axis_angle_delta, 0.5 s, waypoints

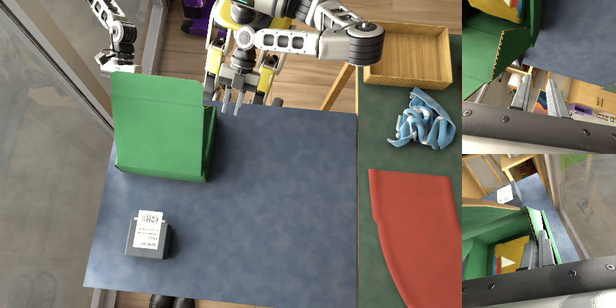R 516 -217 212, 81 18 -56, 16 -98 -9, 2. L 423 113 258, 73 4 -68, -17 98 -13, 25. Base. Camera 819 286 1220, -27 -12 -96, -39 92 0

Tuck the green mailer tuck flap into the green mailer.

right position: 0.0 0.0 -0.2; rotation: -0.08 1.00 -0.04 0.8; gripper: 0.0
left position: 1.2 0.7 1.8; rotation: -0.99 0.10 0.00 20.6
base: 0.0 0.0 0.0
